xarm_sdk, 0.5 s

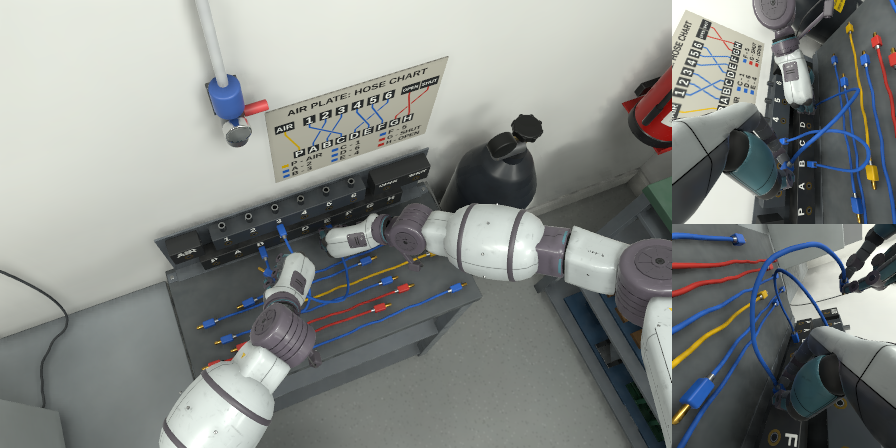R 820 -57 829, 64 6 -76, -2 100 5, 0, tips 24 45 153, 25 74 155, 9 56 78. L 722 114 959, 49 34 -81, -62 78 -5, 1, tips 22 -43 153, 24 -74 155, 9 -56 78. Base. Camera 348 153 2059, 36 -17 -92, -37 -93 2
right.set_servo_cartesian([820.1, -57.2, 829.1, 176.0, 40.0, 178.8])
right.set_gripper_position(0)
right.move_thumb(24.1, 45.2, 153.0)
right.move_index(25.2, 74.3, 154.9)
right.move_middle(8.9, 55.6, 78.1)
left.set_servo_cartesian([721.8, 113.7, 958.7, -176.6, 36.1, -139.6])
left.set_gripper_position(9)
left.move_thumb(21.7, -43.0, 152.7)
left.move_index(24.1, -73.6, 154.7)
left.move_middle(9.0, -55.7, 78.0)
base.move(0.0, 0.0, 0.0)

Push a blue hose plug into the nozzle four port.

right.set_servo_cartesian([822.7, -58.4, 827.1, 176.1, 39.9, 178.9])
right.set_gripper_position(2)
right.move_thumb(26.1, 81.2, 135.9)
right.move_index(30.8, 38.1, 137.5)
right.move_middle(8.9, 55.6, 78.0)
left.set_servo_cartesian([722.9, 113.7, 957.3, -176.7, 36.1, -139.7])
left.set_gripper_position(3)
left.move_thumb(24.0, -58.7, 147.8)
left.move_index(26.5, -58.0, 149.6)
left.move_middle(8.9, -55.7, 78.2)
base.move(0.3, 0.0, 0.0)
